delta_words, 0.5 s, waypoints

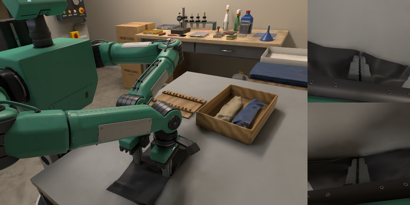R 12 499 451, 0 100 -1, -51 -1 -86, 3. L -85 498 513, 0 100 0, 50 0 86, 2. Base. Camera 514, -3 48 88, 100 6 0

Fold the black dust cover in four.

R up 32 tipaway 0 close 2 L left 1 up 33 away 1 tipaway 0 close 2 B500500500
